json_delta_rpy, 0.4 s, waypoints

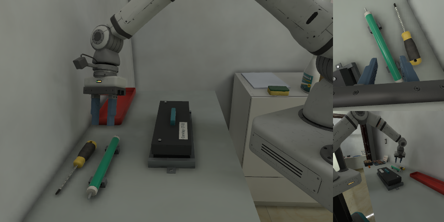R 295 597 116, -38 24 -90, 73 67 -13, 43. Base. Camera -323 661 422, 84 -35 -43, -39 -92 -2

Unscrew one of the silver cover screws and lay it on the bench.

{"arm": {"position": {"x": -68.6, "y": -99.7, "z": -3.0}, "rotation": {"roll": -15.0, "pitch": -15.8, "yaw": -32.3}, "grip": 0.34}, "base": {"forward": 0.7, "left": 0.0, "turn_left": 0.0}}
